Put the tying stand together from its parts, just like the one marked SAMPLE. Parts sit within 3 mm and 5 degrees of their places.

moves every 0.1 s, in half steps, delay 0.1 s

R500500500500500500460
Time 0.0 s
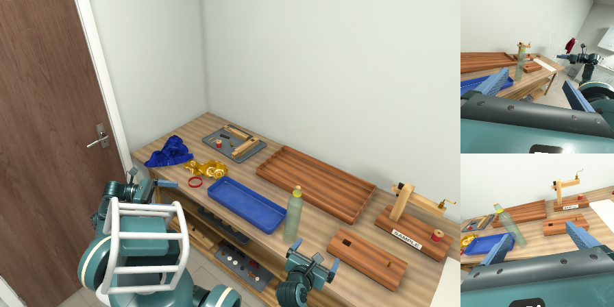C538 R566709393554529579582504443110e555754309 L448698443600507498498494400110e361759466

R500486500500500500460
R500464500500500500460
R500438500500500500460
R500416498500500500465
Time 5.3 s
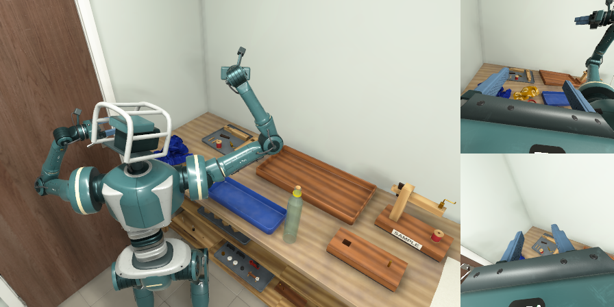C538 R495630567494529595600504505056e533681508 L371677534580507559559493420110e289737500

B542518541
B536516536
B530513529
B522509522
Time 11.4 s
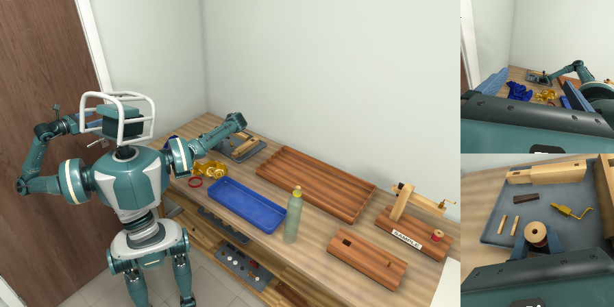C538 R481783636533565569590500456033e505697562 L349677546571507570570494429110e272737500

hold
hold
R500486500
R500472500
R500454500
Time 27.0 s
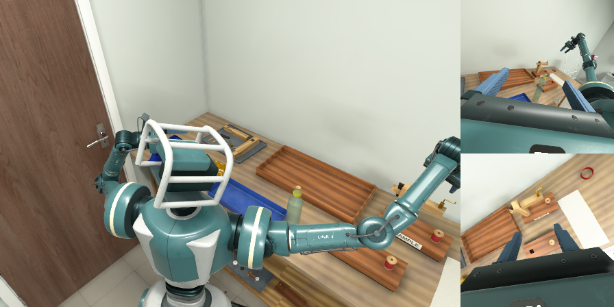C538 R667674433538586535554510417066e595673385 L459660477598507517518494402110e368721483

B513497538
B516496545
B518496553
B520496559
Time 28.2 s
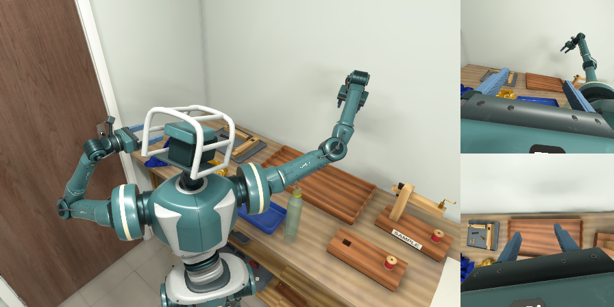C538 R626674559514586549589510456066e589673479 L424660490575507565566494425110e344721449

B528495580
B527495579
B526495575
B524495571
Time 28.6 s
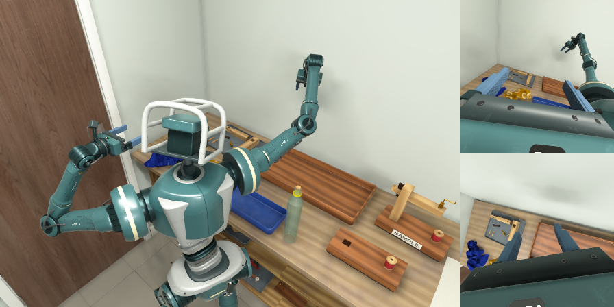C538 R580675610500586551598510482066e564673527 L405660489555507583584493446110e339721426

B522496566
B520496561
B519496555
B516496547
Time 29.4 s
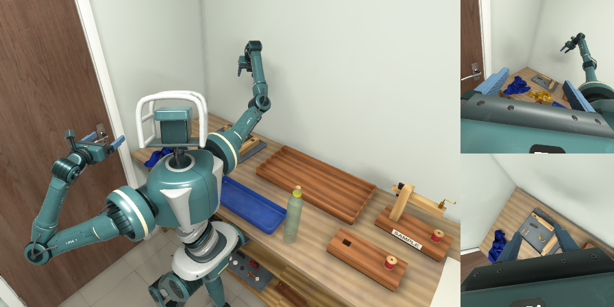C538 R515674650485586549599510513066e527673564 L385660482527507596596493474110e341721403

hold
hold
hold
hold
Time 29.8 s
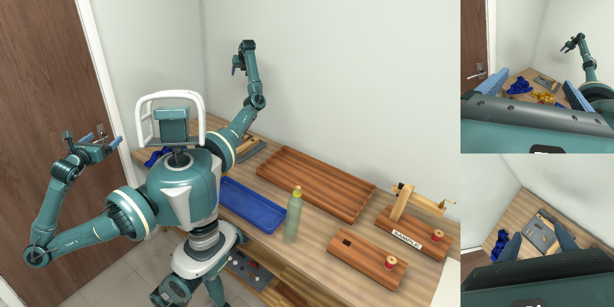C538 R511674652484586549598510514066e526673565 L384660481525507597597494475110e341721402

hold
R503516497496506501500
R508536493489512502500
R511562488483518502500
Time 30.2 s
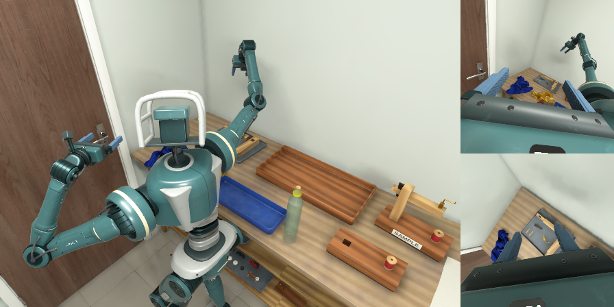C538 R512677651485587548599511511066e527675565 L384660481525507597597494475110e341721402

R514580485479524502500
R516594483477526503500
R516604481477526503500
R517608479477526503500
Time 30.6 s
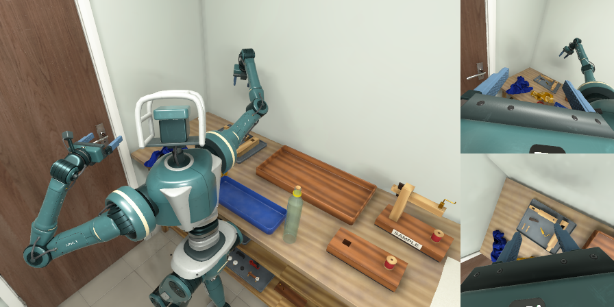C538 R515695648490593536599514492066e530686565 L384660481525507597597494475110e341721402

R517608479479524504500
R517608479479522504500
R516608481479522504500
R516608481481522502500
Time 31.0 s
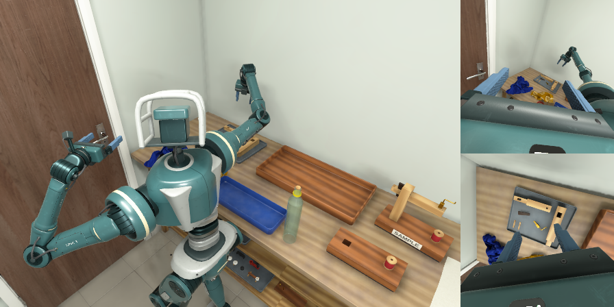C538 R518719643493597522595513472066e533698564 L384660481525507597597494475110e341721402

R514606481481522502500e511536486
R512604480481522502500
R512604480481522504500
R512606482479522504500
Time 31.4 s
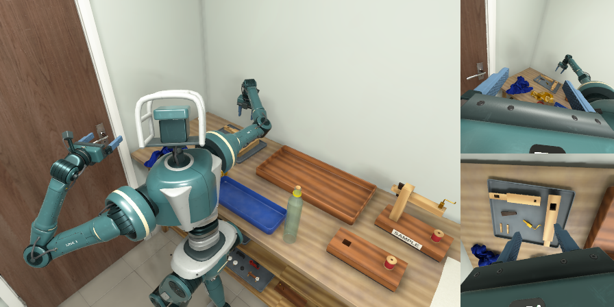C538 R522742639494599509589509454066e534706561 L384660481525507597597494475110e341721402

R512604482479522504500
R510594484481522504500
R507582485483520502500e481512514
R506566489485516501500
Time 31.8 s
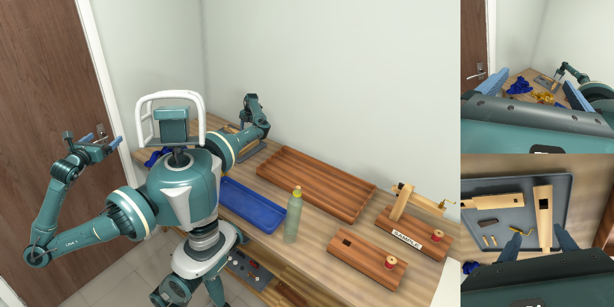C538 R525764635492600495579503439066e532707563 L384660481525507597597494475110e341721402

R504552493489512502500
R503534495494510501500
R501520496496506501500
hold
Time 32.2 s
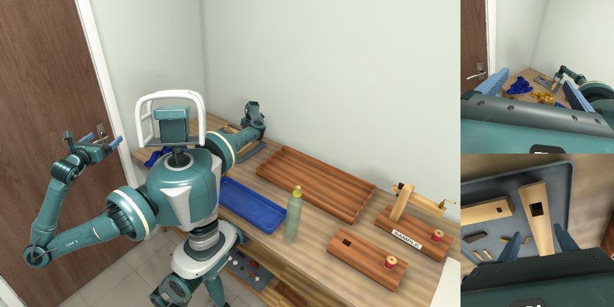C538 R526774633490599489573500432066e528711565 L384660481525507597597494475110e341721402

R502504500498500500500
R502502500
hold
hold
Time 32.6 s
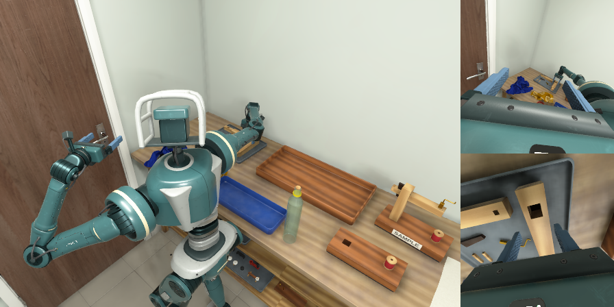C538 R526775633490599487573499432066e527711566 L384660481525507597597494475110e341721402

R501510496
R504520493502500500500
R506526493
R503528497
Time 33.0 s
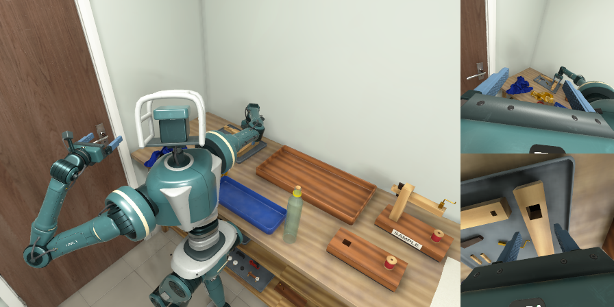C538 R526778632490599488573499432066e528712564 L384660481525507597597494475110e341721402

R500524498500498500500
R500514500
R500506500
hold
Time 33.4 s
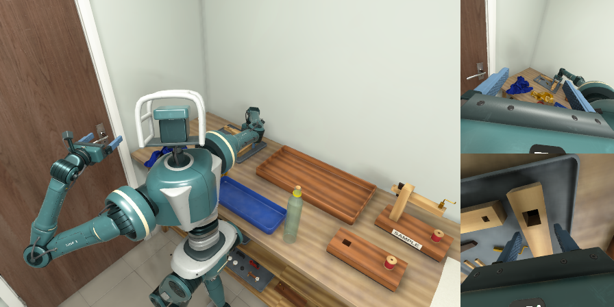C538 R527782632490599488574499432066e527714564 L384660481525507597597494475110e341721402

hold
R500500500500500498460
R500500500500500500460
R500500500500500500460
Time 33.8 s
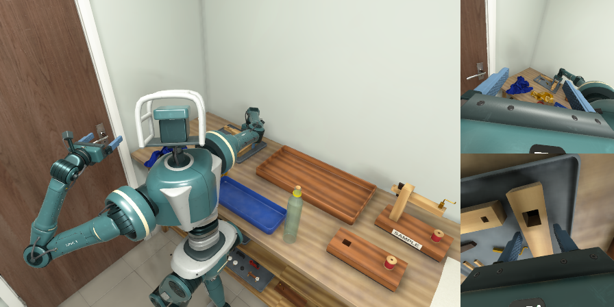C538 R527782632490599488574499432055e527714564 L384660481525507597597494475110e341721402

R500500498500500500460
R500500500500500500460
R500500500500500500490
R500500500500500500490
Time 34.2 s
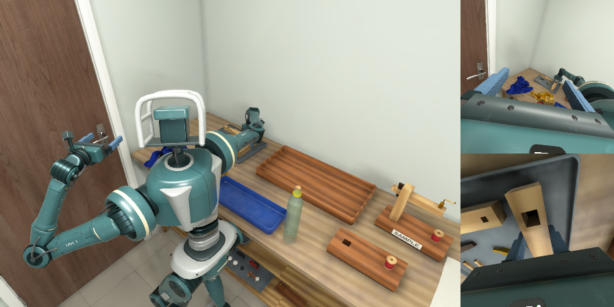C538 R527782632490599488574499432043e527714564 L384660481525507597597494475110e341721402

R500500500500500500490
hold
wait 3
R502486500
R502472498
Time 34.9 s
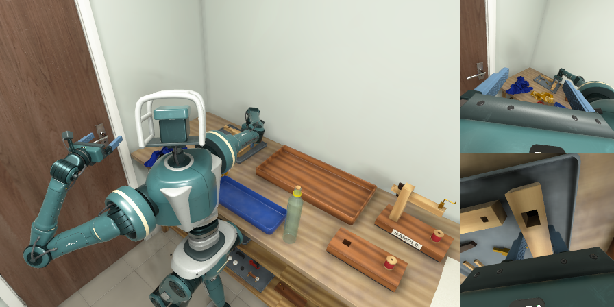C538 R527781632490599488574499432043e528714564 L384660481525507597597494475110e341721402

R504458499498500498500
R509452498497498493500
R515454499495496487500
R525464497490494479500
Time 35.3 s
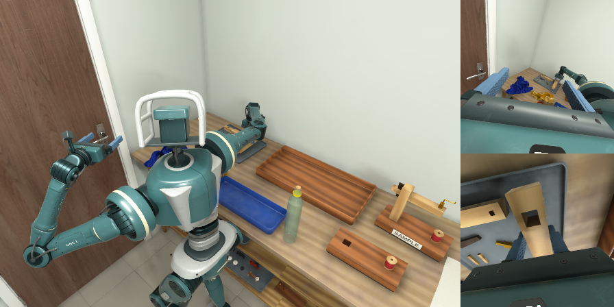C538 R529772631496599486574493434043e530708565 L384660481525507597597494475110e341721402

R534470495489492475500
R539474490488492471500
R543474483486496468500
R544474479486498468500
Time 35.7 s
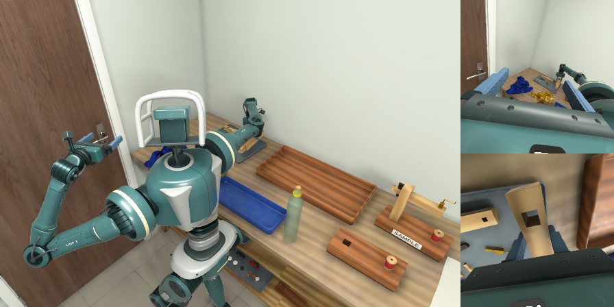C538 R537766629518596477574472439043e527706567 L384660481525507597597494475110e341721402

R545472473487500466500
R546472467489502467500
R550472460488504469500
R551472456488504469500
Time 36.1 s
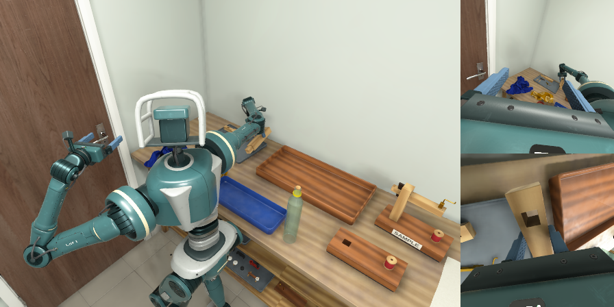C538 R547760622540586469563449442043e530700566 L384660481525507597597494475110e341721402

R547472451488506469500
R547472445488508471500
R549470443488510471500
R549470443490512471500
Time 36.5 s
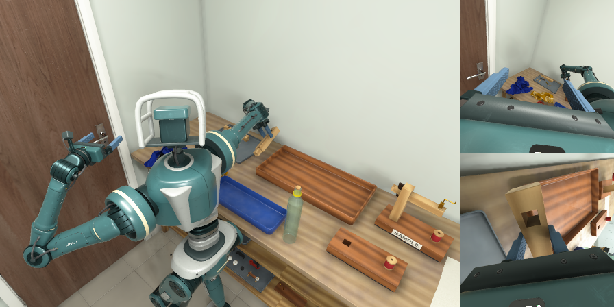C538 R558754612557572460546432444043e530683565 L384660481525507597597494475110e341721402

R541476454493510478500
R528482465495506485500
R514490483496504491500
hold
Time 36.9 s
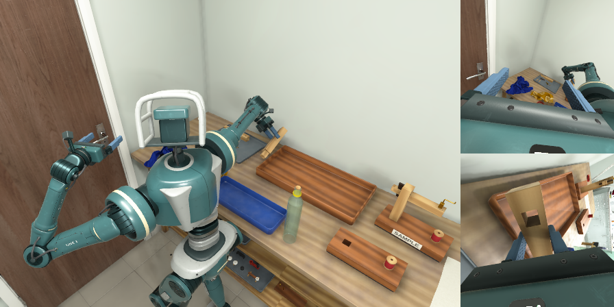C538 R564750604563563454534425444043e529677565 L384660481525507597597494475110e341721402

hold
hold
R512492482497502493500
R526486465497506485500
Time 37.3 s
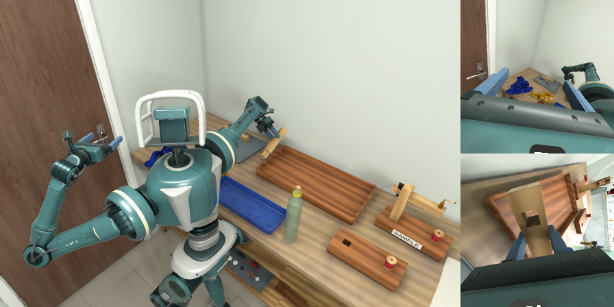C538 R565750603564561453532423445043e529677565 L384660481525507597597494475110e341721402

R541478445495510476500
R552472429494514472500
R559468419492518470500
R560468413492518470500
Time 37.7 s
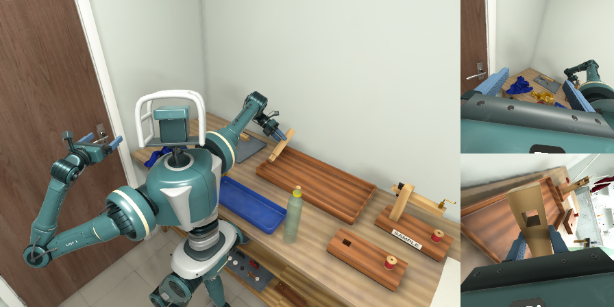C538 R576744588569546444511417445043e528670563 L384660481525507597597494475110e341721402

R560470411492518470500
R561472409494518470500
R561474409496518471500
R558474410496518472500
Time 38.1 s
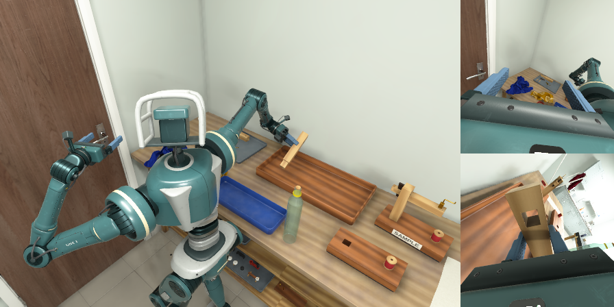C538 R588739571570530435488415448043e527666562 L384660481525507597597494475110e341721402

R557476408497518475500
R557478408499518475500
R557480406499518475500
R557484408501518478500
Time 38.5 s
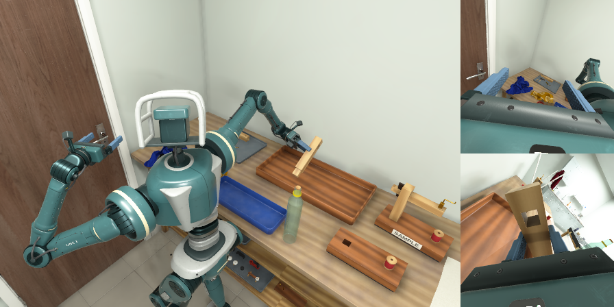C538 R602733548564515424462420453043e527668563 L384660481525507597597494475110e341721402

R557486408501516478500
R555486408502516480500
R553488405504516480500
R553490405506516481500
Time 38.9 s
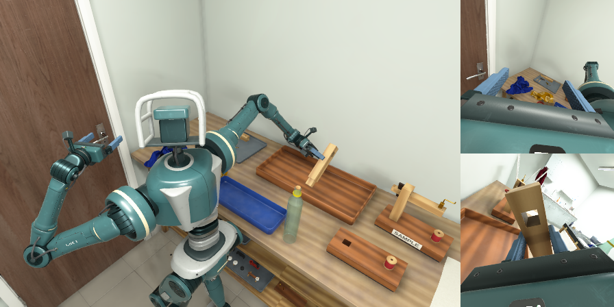C538 R614730528555508417445429456043e530674563 L384660481525507597597494475110e341721402

R554494403506514481500
R553496405508514483500
R550498402510512484500
R547500404514510485500
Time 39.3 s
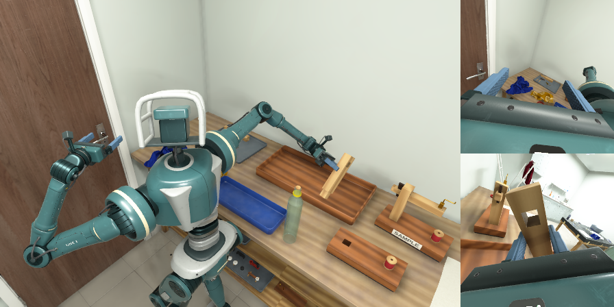C538 R626729507547507412431440459043e535687562 L384660481525507597597494475110e341721402

R546502402516508485500
R544506403518506483500e531574470
R536508399520504484500e533556462
R527508393522500484500
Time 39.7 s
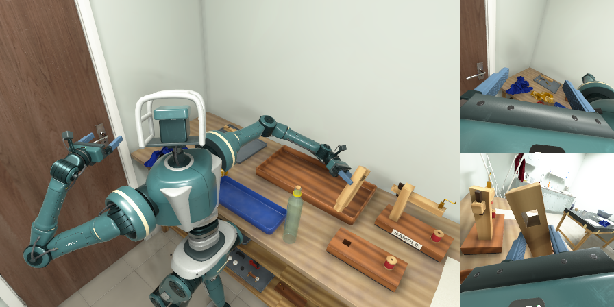C538 R634730488544512411424453456043e539699558 L384660481525507597597494475110e341721402

R514514397524494483500
R501516402525490481500
R483516408521484478500
R469514417519482478500
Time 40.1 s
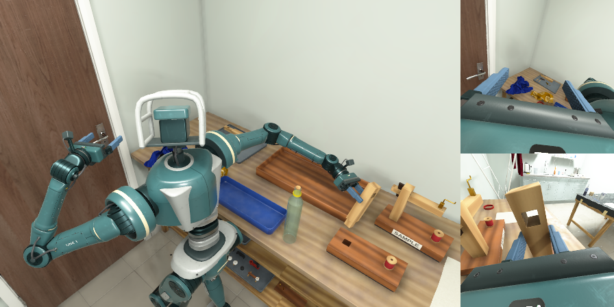C538 R636732464553522418422476442043e545706551 L384660481525507597597494475110e341721402

R454512429515478477500
R448506440509478475500
R449512452507482477500
R459512464504484482500
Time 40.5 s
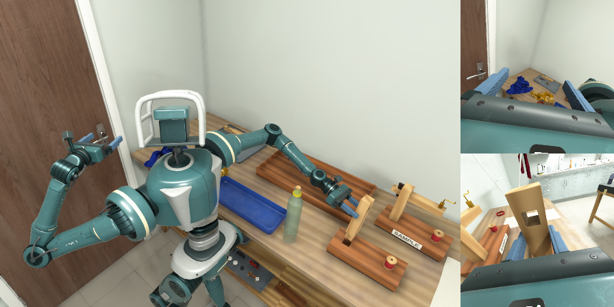C538 R625735451569518430430495429043e546707549 L384660481525507597597494475110e341721402

R472512478503490488500
R486510489501496494500
R495506497
R498504498
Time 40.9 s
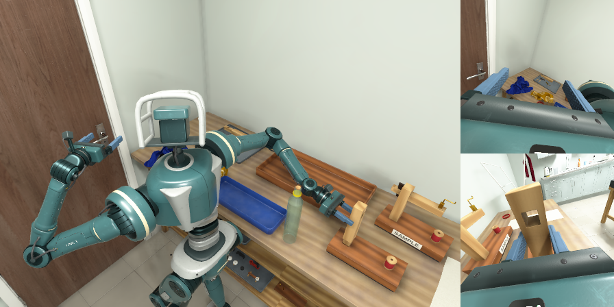C538 R621737448573515434433500426043e546710548 L384660481525507597597494475110e341721402

R498502500500498498500
hold
hold
hold
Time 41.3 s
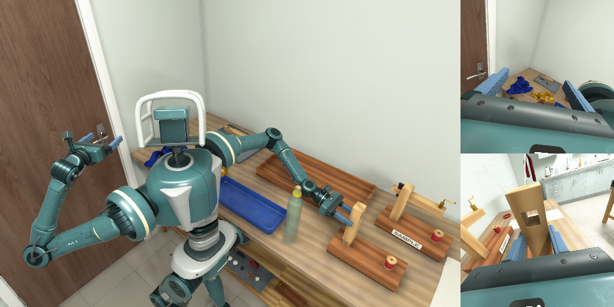C538 R621738448574515435434501425043e546710548 L384660481525507597597494475110e341721402

R500494500
R500492500
R502496502500498500500
R503502505500494500500
R501502504
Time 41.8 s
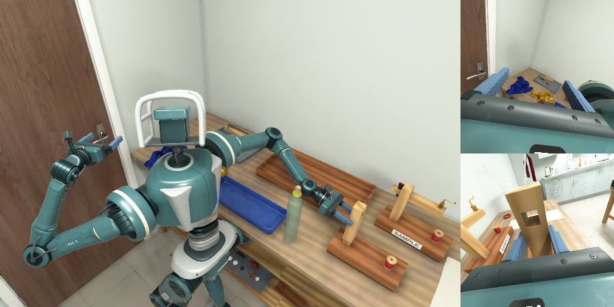C538 R622737448575515436435500424043e546710548 L384660481525507597597494475110e341721402

R500502502
R500502500
R500504500
R500504500
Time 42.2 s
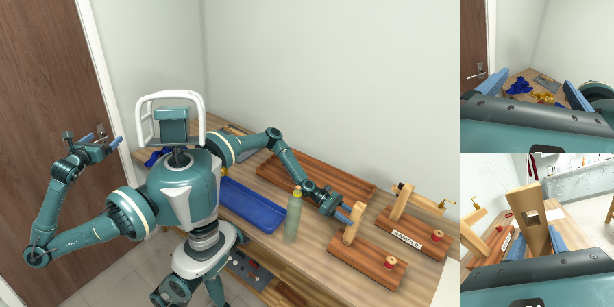C538 R622738448576515437436501423043e546710548 L384660481525507597597494475110e341721402

R500502500
R500502500
hold
R500502500
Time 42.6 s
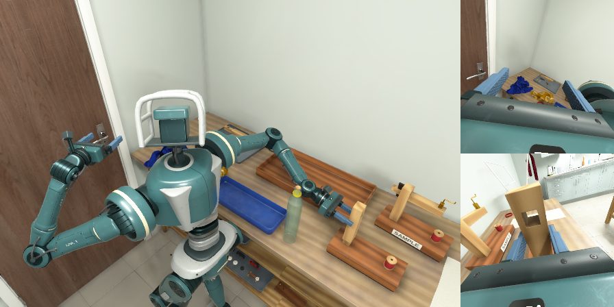C538 R622739449576515437436500423043e546710548 L384660481525507597597494475110e341721402

hold
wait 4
R500498498
hold
hold
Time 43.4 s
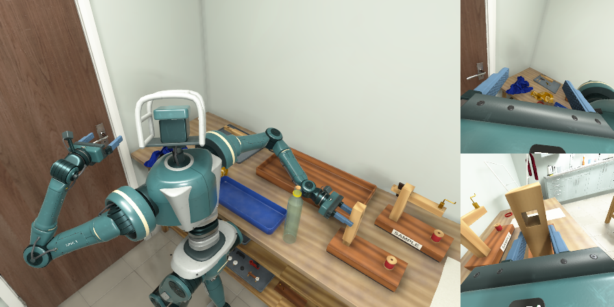C538 R622739448576515437436501423043e546710548 L384660481525507597597494475110e341721402

R500498500498500500500
hold
R498504500
R498516500
R500526500
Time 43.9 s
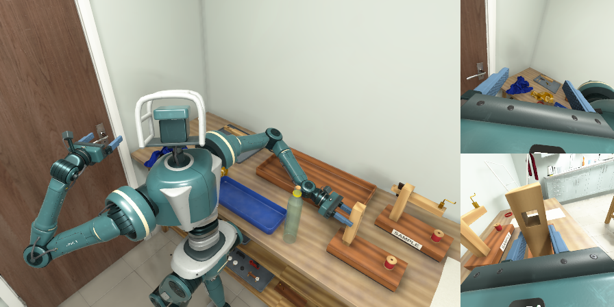C538 R621740449576515437436500423043e546711547 L384660481525507597597494475110e341721402

R500530500
R500526500
R500516500
R500506500
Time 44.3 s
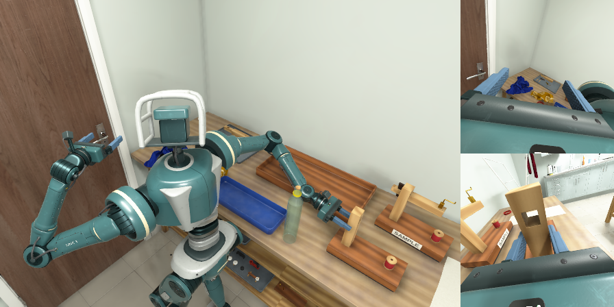C538 R622746449576515436436500423043e546714546 L384660481525507597597494475110e341721402

R500502500
R498502500
hold
hold
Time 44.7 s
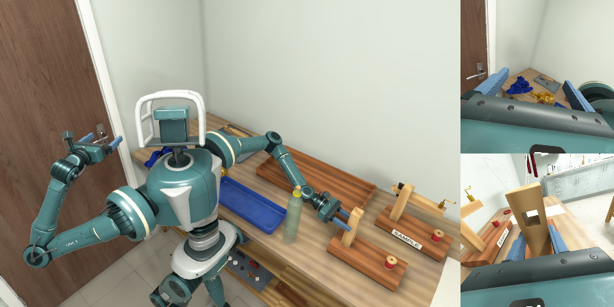C538 R621746449576515437436500423043e546715546 L384660481525507597597494475110e341721402

hold
R500500500500500500516
hold
hold
hold
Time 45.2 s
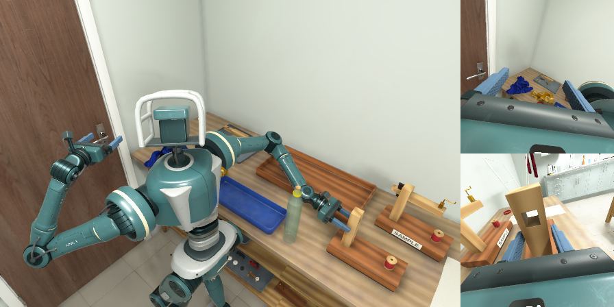C538 R621746449576515437436500423059e546715546 L384660481525507597597494475110e341721402

R495500505
R482496515
R470494526
R459492536
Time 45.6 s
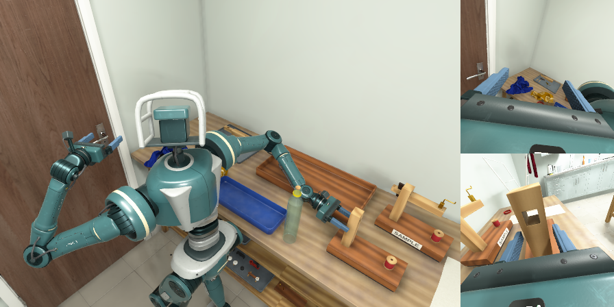C538 R619746451576515437436500423059e544712550 L384660481525507597597494475110e341721402

R456488542500498500500
R461484547500492502500
R473482549497486503500
R487480552495478505500
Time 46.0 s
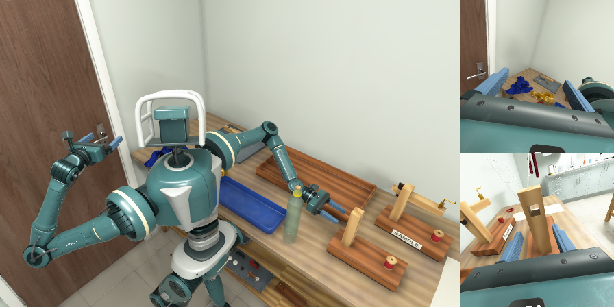C538 R610743460578515440439499421059e540702557 L384660481525507597597494475110e341721402

R499480559494472507500
R507482563494468507500
R512486566494466507500
R515490571494464509500
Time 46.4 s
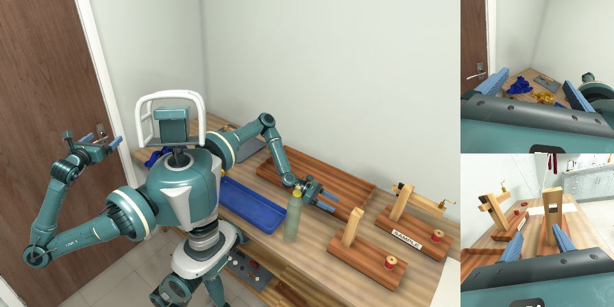C538 R609739472587516454454494411059e538696560 L384660481525507597597494475110e341721402

R517494573494464509500
R515498573492464507500
R516502575492466507500
R518504578494466509500
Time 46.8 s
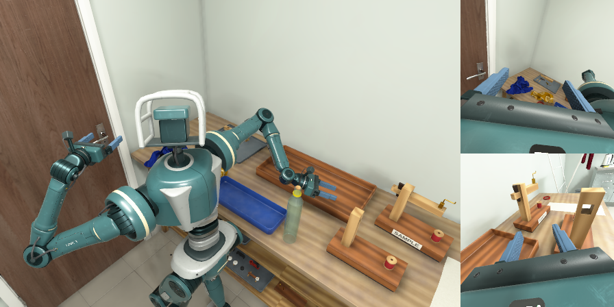C538 R613738490596520481483485402059e535690562 L384660481525507597597494475110e341721402

R517506581494464509500
R516510579494464507500
R516512579494464507500
R516512577494464509500
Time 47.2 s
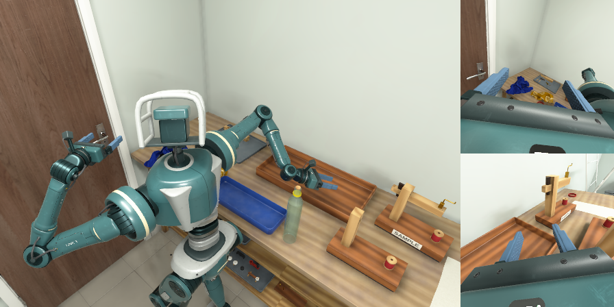C538 R616739507597526505510480402059e534688563 L384660481525507597597494475110e341721402

R516512575494466509500
R515510573494466507500
R513510570494464507500
R511510564492466507500
